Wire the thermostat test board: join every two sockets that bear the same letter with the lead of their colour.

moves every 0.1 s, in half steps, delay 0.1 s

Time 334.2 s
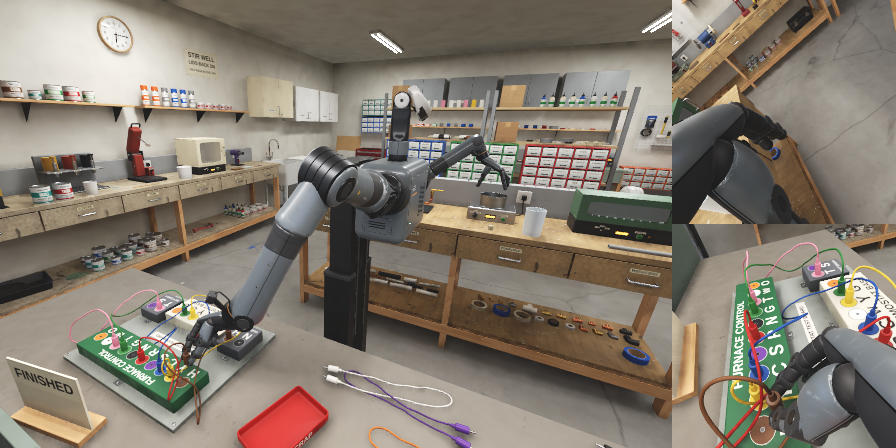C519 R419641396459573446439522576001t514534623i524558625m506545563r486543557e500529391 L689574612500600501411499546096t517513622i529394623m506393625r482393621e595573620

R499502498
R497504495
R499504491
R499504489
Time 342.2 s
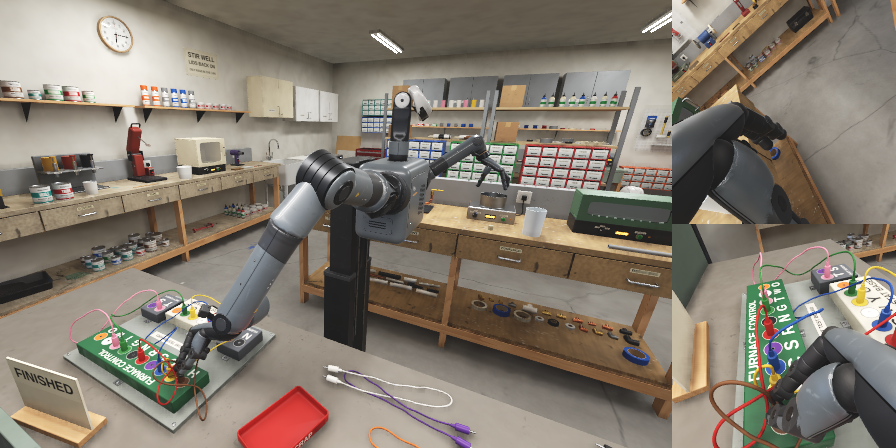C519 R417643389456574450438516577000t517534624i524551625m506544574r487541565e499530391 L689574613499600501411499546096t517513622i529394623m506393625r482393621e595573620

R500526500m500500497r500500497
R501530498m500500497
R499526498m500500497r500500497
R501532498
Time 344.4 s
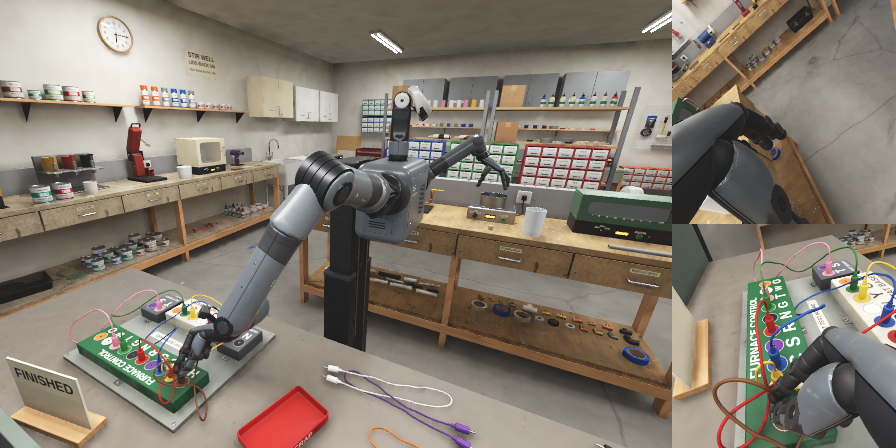C519 R417643388457574448438517577000t515538624i524552625m506545563r486543556e499531391 L689574613500600501411499546096t517513622i529394623m506393625r482393621e595573620

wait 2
Ri499485494
Rt503510497i499491496m500499503r500499503
Rt502499499i500503499m500498507r500499505
Rt502491500i501511500m500501508r500498508
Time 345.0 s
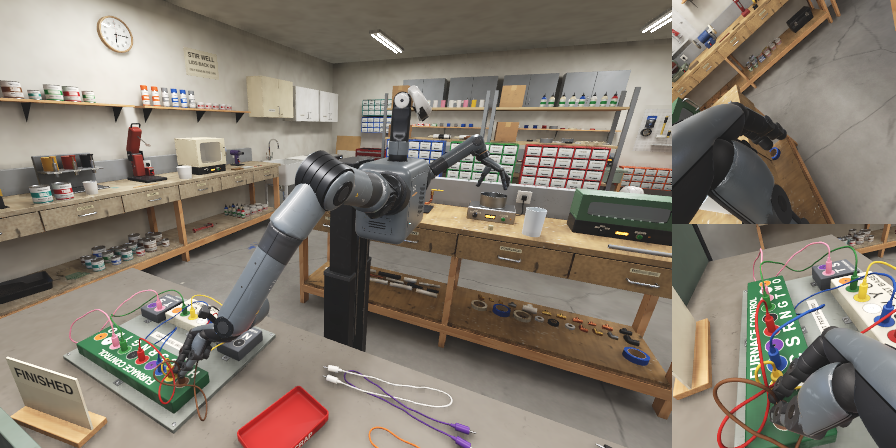C519 R418643388457574448438518577000t515538624i524553626m506544565r486543557e499531391 L689574613500600501411499546096t517513622i529394623m506393625r482393621e595573620

Rt502490500i501511499m500501507
Rt501491500i501510499m500500506r500499505
Rt500496500i500504500r500499503
Rt500499500
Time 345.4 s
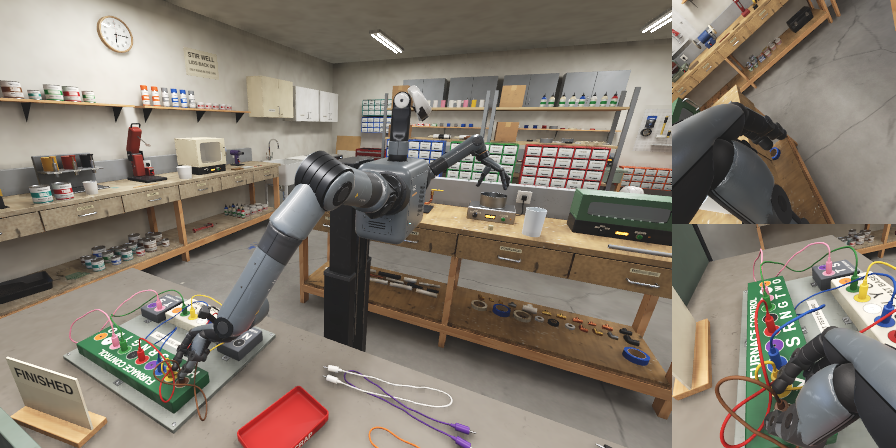C519 R417643388457574448438517577009t517528623i525564624m506544574r487541565e499531391 L689574613500600501411499546096t517513622i529394623m506393625r482393621e595573620

Rt500501500
Rt500501500i500499500
R501498502
R512486516502500499500
R525468528504500499500
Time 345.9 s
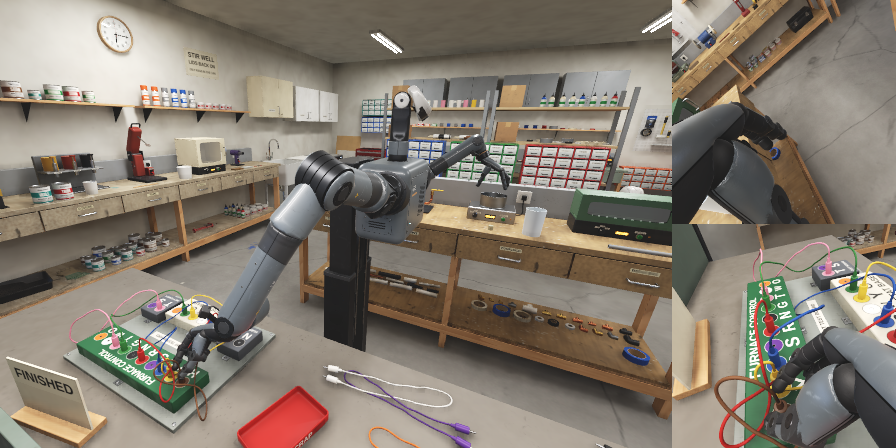C519 R418643389457574448438517577009t517528624i525564625m506544575r487540566e499531391 L689574612500600501411499546096t517513622i529394623m506393625r482393621e595573620

R544438526508496502500
R567422514513488504500
R595448498524478505500
R618486482532472506500
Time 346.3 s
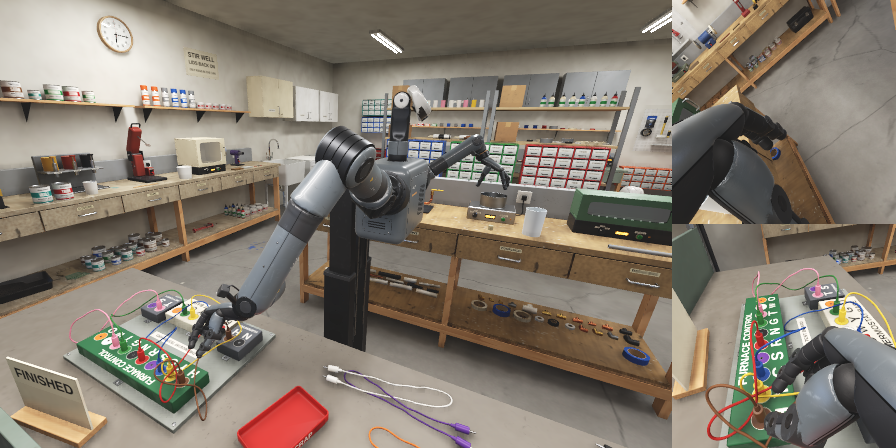C519 R429630394458577452433510574009t517528624i525564625m506544575r487540566e509520392 L689574613500600501411499546096t517513622i529394623m506393625r482393621e595573620

R627508474536468507500
R630514473535466509500
R630514473535466509500
R630512473535466509500
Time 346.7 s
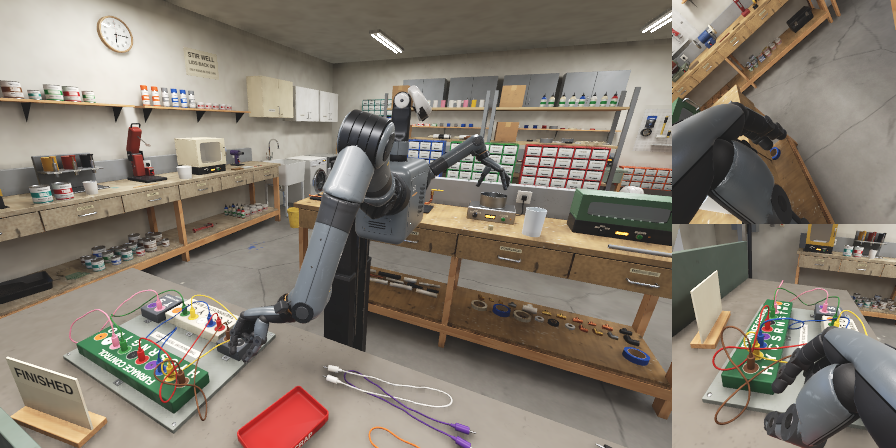C519 R456631389464586463417489555009t517528624i525564625m506544575r487540566e517512394 L689574612500600501411499546096t517513622i529394623m506393625r482393621e595573620

R631510475537468509500
R631512475535468509500
R630514473535466509500
R630514473535466509500
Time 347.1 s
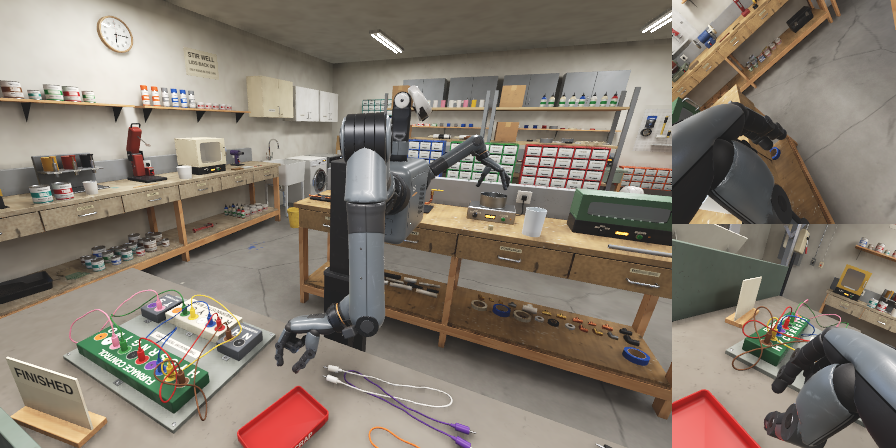C519 R485633384465591478408471528009t517528624i525564625m506544575r487540566e518512394 L689574613500600501411499546096t517513622i529394623m506393625r482393621e595573620

R632516473535466509500
R632516473534466511500
R629514475534466511500e420654475
R623514475533470510500e454662480
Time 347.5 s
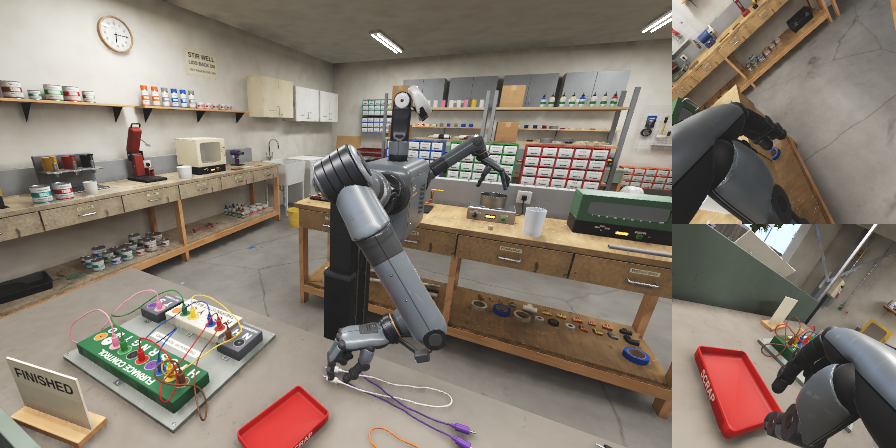C519 R512635379461592493408461495009t517528624i525564625m506544575r487540566e507528389 L689574613499600501411499546096t517513622i529394623m506393625r482393621e595573620

R600514482525476508500e506612479
R572510489517482505500e542550477
R557506490513484504500e555512477
R553506491511486504500e556500480 Le500498500
